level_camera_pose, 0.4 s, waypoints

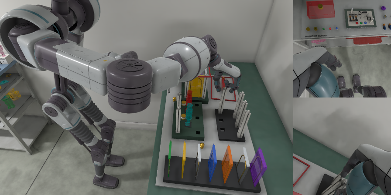R 328 615 741, 3 100 -1, 97 -3 -26, 19, tips 21 30 153, 22 85 155, 8 54 93. L -204 848 1010, -63 66 -41, -71 -71 -4, 119, tips 21 14 152, 30 -130 154, 6 -130 154. Base. Camera 1635, -5 65 76, 100 7 0
R582654435503600499597497474019t500500500i500500500m500500500 L449712503437566459429429496119t500500500i500500500m500500500 B500500500

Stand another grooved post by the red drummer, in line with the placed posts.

R582655435502600499596497474010t500506500i501492500 L449712503437566459429430497119
